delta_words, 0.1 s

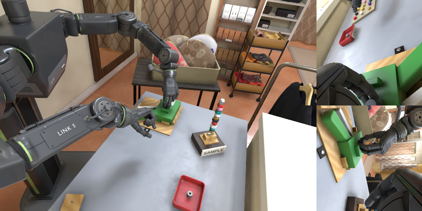R 13 466 446, 64 75 -14, 36 -14 92, 13, tips 12 21 105, 13 58 106, 6 36 62, -8 34 55, -18 33 50. L 74 527 673, -1 100 2, -17 -2 99, 17, tips 13 -23 104, 20 -53 105, 5 -54 105, -8 -35 48, -18 -35 43. Base. Camera 585, 5 63 78, 100 -8 0

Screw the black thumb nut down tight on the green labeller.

R right 0 close 1t500500500i500500500m500500500r500500500l500500500 L up 1 near 1 tipnear 1 cw 29 close 15t500484495i498509497m500509496r500500500l500500500 B500500500
